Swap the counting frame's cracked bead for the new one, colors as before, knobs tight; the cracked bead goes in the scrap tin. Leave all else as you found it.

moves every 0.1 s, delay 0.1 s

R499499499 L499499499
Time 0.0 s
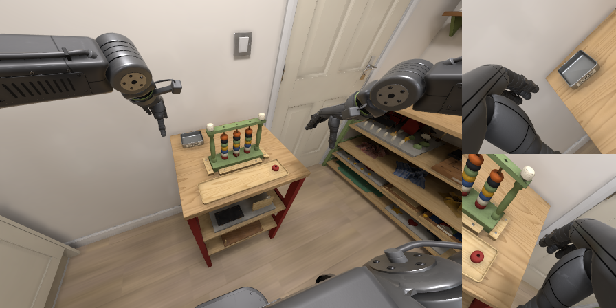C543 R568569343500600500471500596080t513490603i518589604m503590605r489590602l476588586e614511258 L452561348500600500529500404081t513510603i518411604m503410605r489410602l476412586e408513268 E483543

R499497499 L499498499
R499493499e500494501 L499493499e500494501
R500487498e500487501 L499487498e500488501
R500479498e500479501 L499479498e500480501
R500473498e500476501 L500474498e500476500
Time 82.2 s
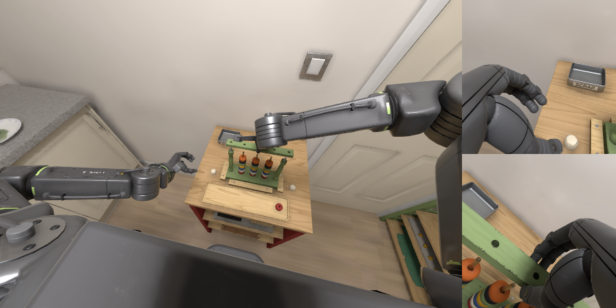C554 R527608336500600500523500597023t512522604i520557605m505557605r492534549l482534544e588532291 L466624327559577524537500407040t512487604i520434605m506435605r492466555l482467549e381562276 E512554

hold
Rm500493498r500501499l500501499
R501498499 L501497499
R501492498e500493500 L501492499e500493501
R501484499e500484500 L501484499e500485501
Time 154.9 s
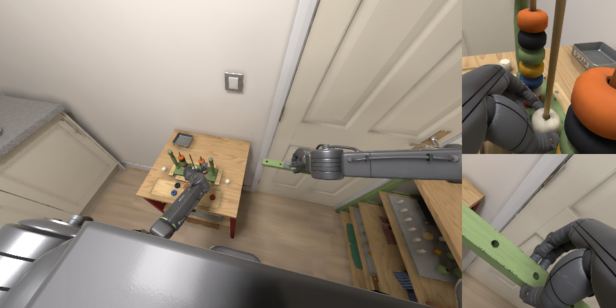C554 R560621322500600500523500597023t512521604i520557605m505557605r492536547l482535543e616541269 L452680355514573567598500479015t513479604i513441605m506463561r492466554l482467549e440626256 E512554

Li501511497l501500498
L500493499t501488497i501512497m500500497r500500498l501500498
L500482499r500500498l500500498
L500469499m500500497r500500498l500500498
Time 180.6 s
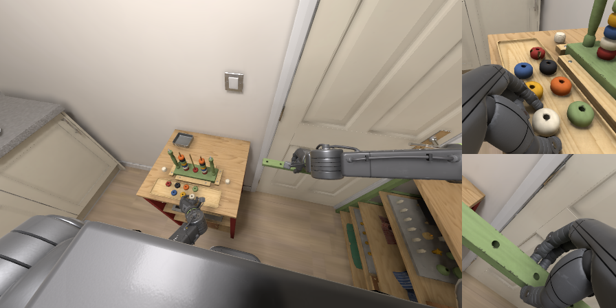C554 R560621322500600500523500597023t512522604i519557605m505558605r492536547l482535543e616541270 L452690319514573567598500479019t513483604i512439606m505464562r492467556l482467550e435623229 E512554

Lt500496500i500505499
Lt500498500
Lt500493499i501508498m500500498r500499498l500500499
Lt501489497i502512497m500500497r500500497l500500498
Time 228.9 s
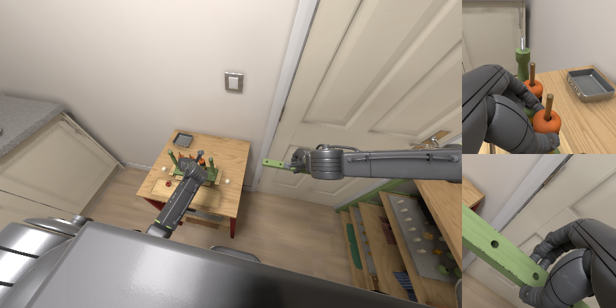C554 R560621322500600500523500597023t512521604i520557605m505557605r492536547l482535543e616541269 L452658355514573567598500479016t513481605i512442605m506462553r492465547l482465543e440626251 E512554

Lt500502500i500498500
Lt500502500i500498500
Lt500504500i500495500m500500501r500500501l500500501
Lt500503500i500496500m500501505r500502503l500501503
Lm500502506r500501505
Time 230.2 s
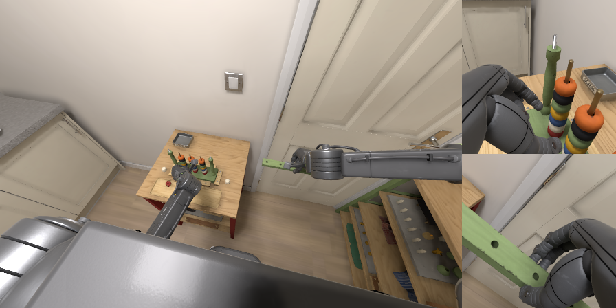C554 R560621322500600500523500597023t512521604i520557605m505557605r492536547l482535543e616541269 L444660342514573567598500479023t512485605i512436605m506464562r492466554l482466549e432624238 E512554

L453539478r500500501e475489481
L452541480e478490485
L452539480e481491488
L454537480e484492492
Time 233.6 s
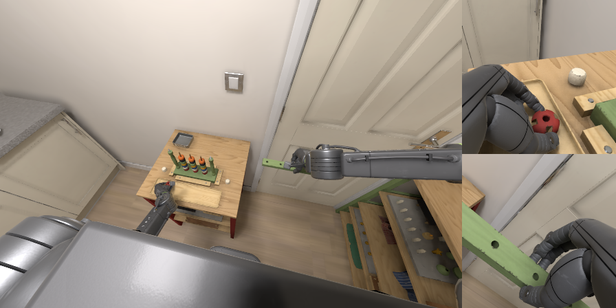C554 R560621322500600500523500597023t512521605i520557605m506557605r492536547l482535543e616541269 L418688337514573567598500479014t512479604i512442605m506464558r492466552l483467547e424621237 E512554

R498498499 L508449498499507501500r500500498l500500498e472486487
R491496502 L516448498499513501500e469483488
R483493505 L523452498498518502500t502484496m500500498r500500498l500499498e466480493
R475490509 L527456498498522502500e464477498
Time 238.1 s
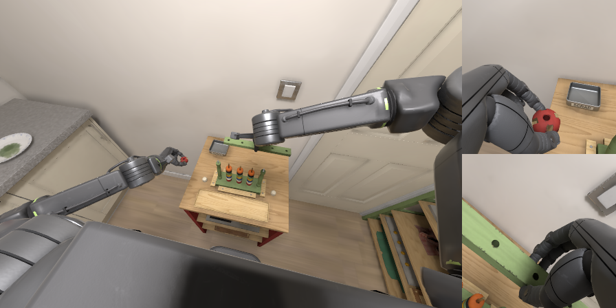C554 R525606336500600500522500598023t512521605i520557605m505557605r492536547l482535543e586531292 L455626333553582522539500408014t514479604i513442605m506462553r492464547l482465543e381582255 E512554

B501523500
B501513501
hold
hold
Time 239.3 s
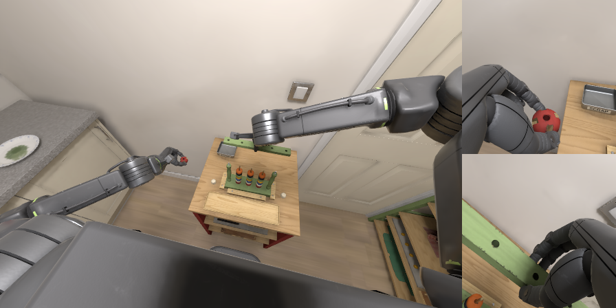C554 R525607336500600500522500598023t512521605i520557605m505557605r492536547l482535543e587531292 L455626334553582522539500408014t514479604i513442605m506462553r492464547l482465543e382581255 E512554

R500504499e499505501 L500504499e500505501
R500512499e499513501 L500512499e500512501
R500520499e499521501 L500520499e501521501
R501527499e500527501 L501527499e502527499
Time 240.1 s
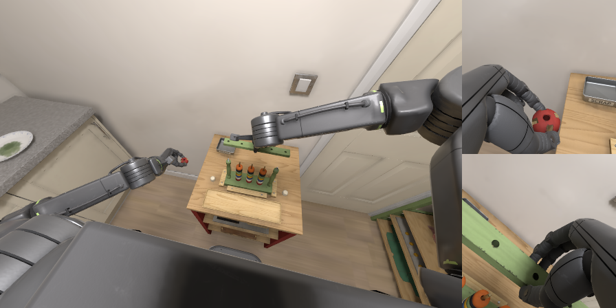C554 R525608336500600500522500598023t512521605i520557605m505557605r492536547l482535543e586534292 L454628334553582522539500408014t514479604i513442605m506462553r492464547l482465543e382584254 E512554

R501524499e500525500 L500523499e500525501
R501524499e500525500 L501524499e500525501
R501522499e500524500 L501522499e500524501
R501523498e500524500 L501523498e500524501
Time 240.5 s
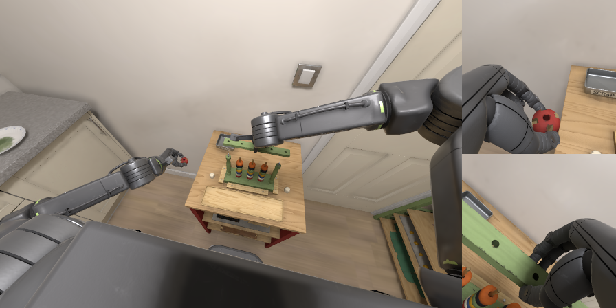C554 R525608336500600500522500598023t512521605i520557605m505557605r492536547l482535543e586534292 L454628334553582522539500408014t514479604i513442605m506462553r492464547l482465543e382584254 E512554

R501520498e500522499 L501520498e499522502
R501514498e500518499 L501514498e498517503
L500506499
hold
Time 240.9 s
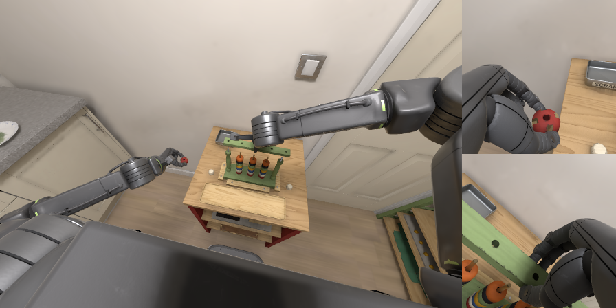C554 R525607336500600500522500598023t512521605i520557605m505557605r492536547l482535543e586532292 L455626334553582522539500408014t514479604i513442605m506462553r492464547l482465543e382582255 E512554

hold
R500500499
hold
hold
L508499509499502503500
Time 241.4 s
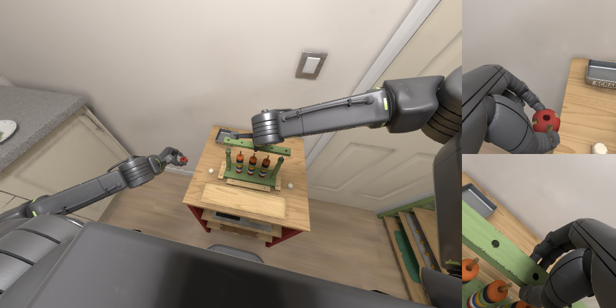C554 R525607336500600500522500598023t512521605i520557605m505557605r492536547l482535543e586531292 L454626334553582522539500408014t514479604i513442605m506462553r492464547l482465543e382581255 E512554

L516499521498504507500
L527498536497506511500
L534498546496508514500
L539499551495509515500
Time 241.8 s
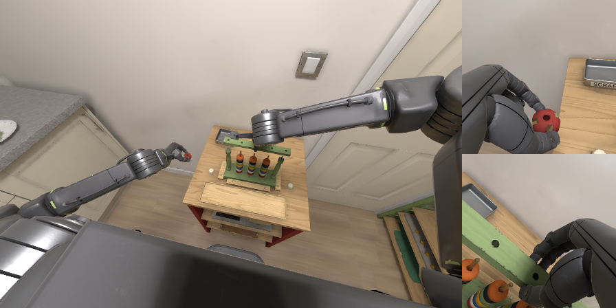C554 R525607336500600500522500598023t512521605i520557605m505557605r492536547l482535543e586531292 L460627342546587517534500406014t514479604i513442605m506462553r492464547l482465543e390591268 E512554

L541500552496509514500
L540506552497508511500
R501499498 L538513551498506508500
Rt500515496m500494498 L535521550499503505500
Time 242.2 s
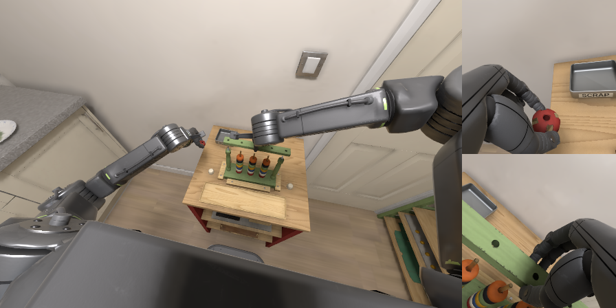C554 R524607336500600500522500598023t512521605i520557605m505557605r492536547l482535543e586531292 L473628361533594508524500403014t514479604i513442605m506462553r492464547l482465543e409600287 E512554

L532526548
L531529548
L530531547
L530531546
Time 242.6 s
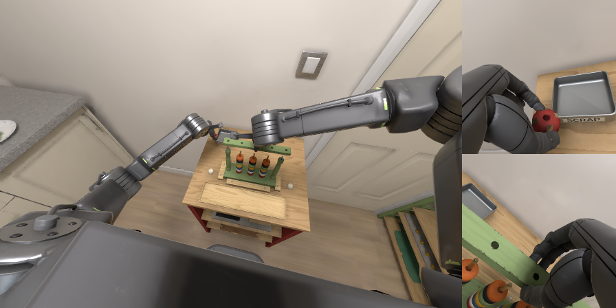C554 R524607336500600500522500598023t511521605i520557605m506558605r492536547l482535543e586531291 L485638378530595506522499402014t514479604i513442605m506462553r492464547l482465543e428602297 E512554

Rt502515496 L528530543
L523525535
L517519526
L509511514
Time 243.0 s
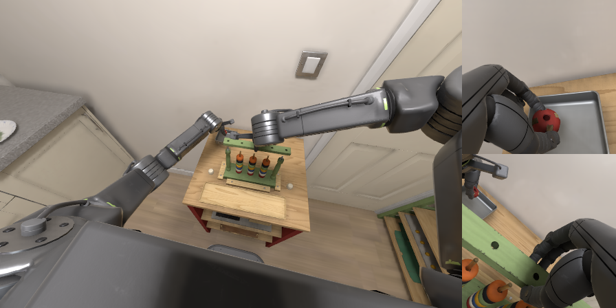C554 R524607336500600500522500598023t511521605i520557605m506558605r492536547l482535543e586531291 L494648393530595506522499402014t514479604i513442605m506462553r492464547l482465543e445599305 E512554

L503505505
hold
Rt503515496
L499500499
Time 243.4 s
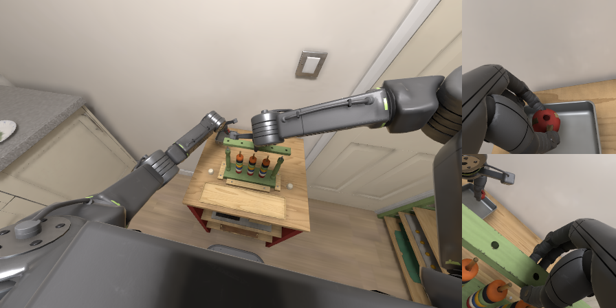C554 R524606336500600500522500598023t511521605i520557605m506558605r492536547l482535543e586531291 L496650396530595507522500403014t514479604i513442605m506462553r492464547l482465543e448599306 E512554

hold
L500501499
L500507499
L500515499
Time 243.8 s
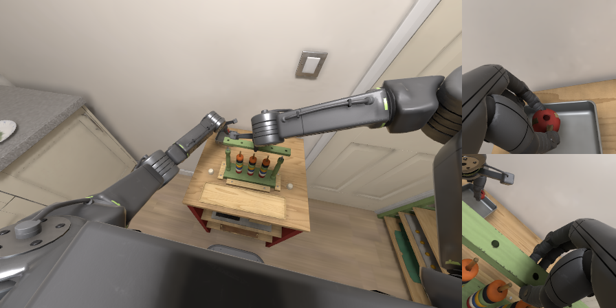C554 R524607336500600500522500598023t512521605i520557605m506557605r492536547l482535543e586531291 L496650396530595507523500403014t514479604i513442605m506462553r492464547l482465543e448599306 E512554

L500521499
L500523499
L500522499
L500520499
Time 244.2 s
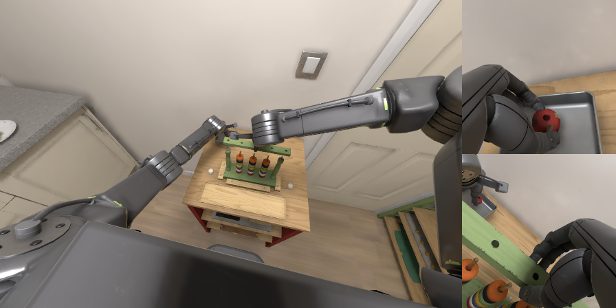C554 R524607336500600500522500598023t512521605i520557605m506557605r492536547l482535543e586531291 L496658396530595507523500403014t514479604i513442605m506462553r492464547l482465543e452599305 E512554

L500512498
L500505498
Lt501484496
hold
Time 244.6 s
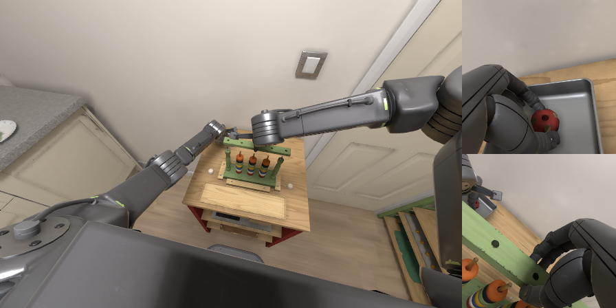C554 R524606336500600500522500598023t512521605i520557605m506557605r492536547l482535543e586531292 L496662396530595507523500403014t514479604i513442605m506462553r492464547l482465543e454599306 E512554

hold
Lt501488497i501513497
Lt499506501i499493502m500500502r500501502l500501501
Lt498516503i498483504m500501505r500501503l501502503
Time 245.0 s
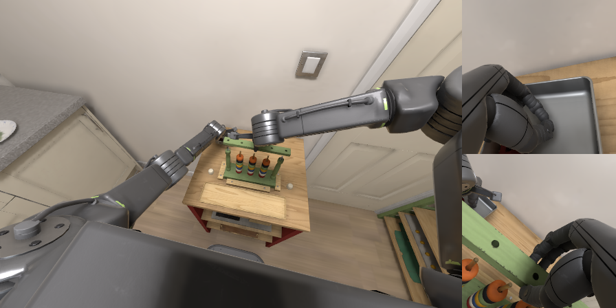C554 R524607336500600500522500598023t512521605i520557605m506557605r492536547l482535543e586531291 L496663396530595507523500403000t515467601i515455602m506462552r492464547l482465543e455599305 E512554

Lt498517503i498483503m500503505l500501503
Lm500501505r500501505l500501504
Lm499500505l500501503
Lr500501504l501501503
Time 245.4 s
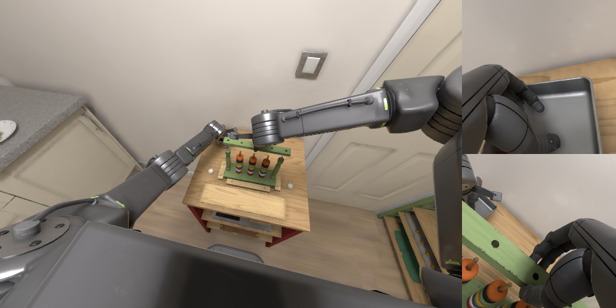C554 R524607336500600500522500598023t512521605i520557605m506557605r492536547l482535543e586531291 L496662396530595507523500403021t512484605i513438605m506464559r492466552l482466547e455599306 E512554

Lm500500503
hold
Lm500500501r500500501l500500501
L500497499
L500487499
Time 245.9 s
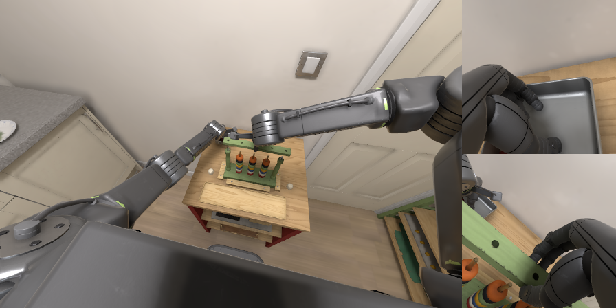C554 R524607336500600500522500598023t512521605i520557605m506557605r492536547l482535543e586531291 L496662396530595507523500403023t512485605i512437605m505463562r492466555l482467550e455599306 E512554

L500474498e485498503
L498461496500501500500
L495454492500503501500
L488454481501507502500
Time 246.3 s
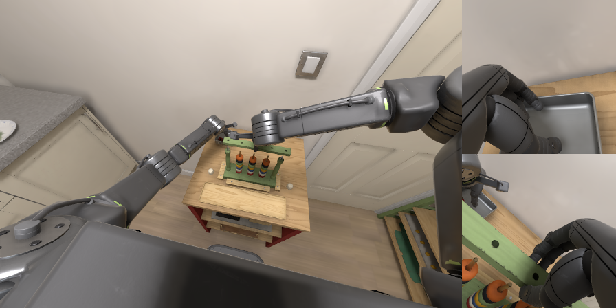C554 R524606336500600500522500598023t512521605i520557605m506557605r492536547l482535543e586531291 L495651396530595507522500402023t512485605i513437605m505463562r492466555l482467550e447598306 E512554

L481459469501511503500
L474466458501515504500
L471470452501517504500
L469473449501518505500e439492478
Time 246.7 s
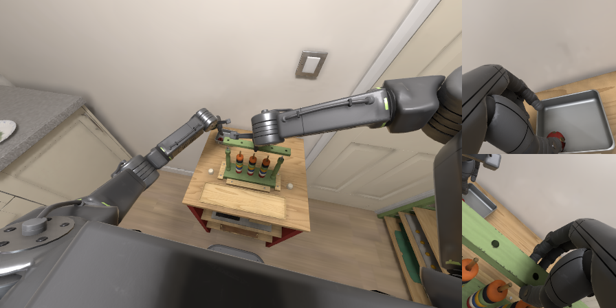C554 R524606336500600500522500598023t512521605i520557605m506557605r492536547l482535543e586531291 L487637383527596505506503400023t512485605i513437605m505463562r492466555l482467550e428600300 E512554

L469474449501518505500e441485478
L471477450501519505500
L475480451501520505500
L482488456501521506500
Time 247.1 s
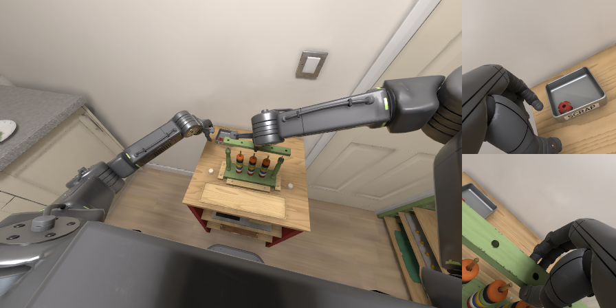C554 R525606336500600500522500598023t512521605i520557605m506557605r492536547l482535543e586531291 L477629366521598502484505401023t512485605i513437605m505463562r492466555l482467550e407594291 E512554

L489495463501521506500
L497504470501521506500
L502509475501521506500
L505513478501521506500
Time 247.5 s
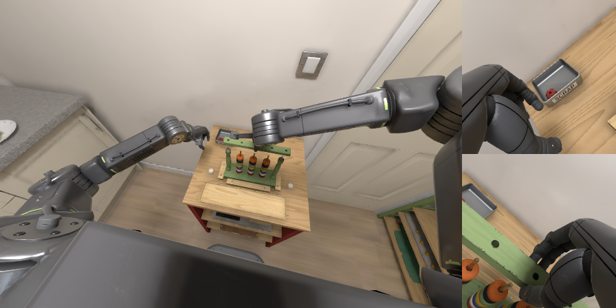C554 R525606336500600500522500598023t512521605i520557605m506557605r492536547l482535543e586531292 L474630355514599499459505409023t512485605i513437605m505463562r492466555l482467550e399589287 E512554

L506514479502521506500
L506514479502521506500
L506514478502521505500
L507516478501521505500
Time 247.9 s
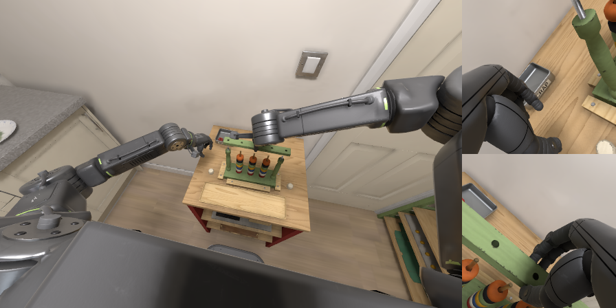C554 R525606336500600500522500598023t512521605i520557605m506557605r492536547l482535543e586531292 L476635347506600499437503423023t512485605i513437605m505463562r492466555l482467550e398588286 E512554

L507520479501520505500
L505530484501516505500
Rt503516495i498493498 L504540489501511503500
L502541493
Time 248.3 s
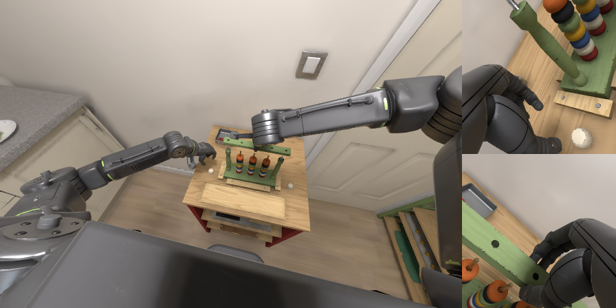C554 R525606336500600500522500598023t513521605i520557605m506557605r492536547l482535543e586531292 L478645342501600500422500437023t512485605i513437605m505463562r492466555l482467550e398590285 E512554

L501534496
L500520498
Rt501515496i500491498
L501502499
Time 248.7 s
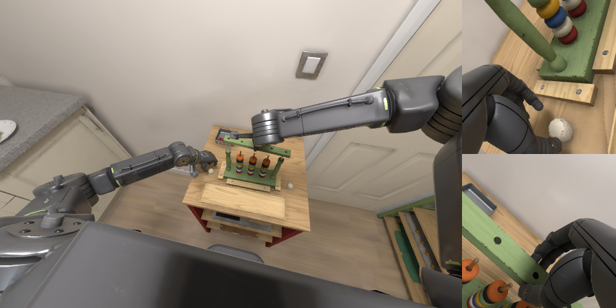C554 R525606336500600500522500598023t514522604i519558605m505558605r492536547l482535543e586531292 L478654341500600500421500439023t512485605i513437605m505463562r492466555l482467550e400593284 E512554

hold
hold
hold
Rt500515496 Lt500502501i501496501m500500504
Lt500510501i502488501m499496519
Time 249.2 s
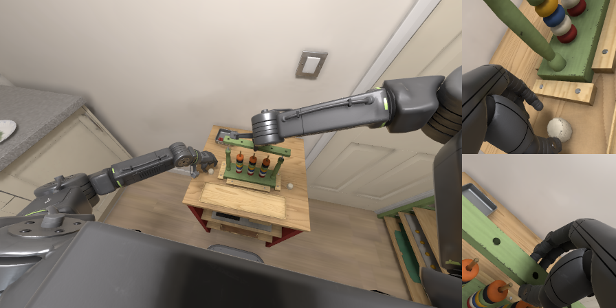C554 R525606336500600500522500598023t514522604i520558605m506558605r492536547l482535543e586531292 L478654341500600500421500439023t512485605i513437605m505463562r492466555l482467550e401594284 E512554

Lt500519500i505480500m499476537
Lt500522498i504481498m499456537
Li503486498m501453523
Li503493498m501468506
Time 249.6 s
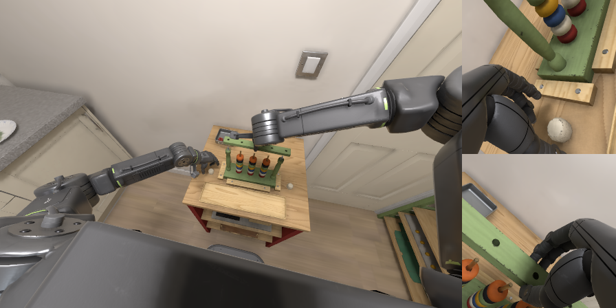C554 R525606336500600500522500598023t513522604i520557605m506558605r492536547l482535543e586531292 L478654341500600500421500439068t512505605i517416605m504434603r492466555l482467550e401594284 E512554

Lm501485500
Li502499500
hold
Rl501499502
